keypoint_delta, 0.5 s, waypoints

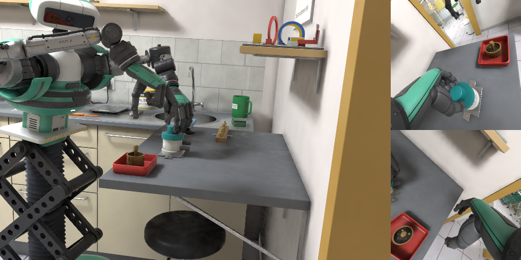R -102 167 935, 1 100 1, 100 -1 -2, 70, tips 15 4 124, 24 89 126, 6 89 125, -10 40 66, -22 39 59. L -63 253 1207, -1 100 0, -54 0 84, 43, tips 15 -18 124, 21 -76 126, 4 -76 125, -12 -76 122, -28 -78 109. Base. Camera 348, 1 21 98, 100 -6 0

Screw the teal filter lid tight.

R500500500505500500496500500t500500500i500500500m500500500r500500500l501500499 L502500497476500441524500557t500501500i500500500m500500500r500500500l500500500 B500500500
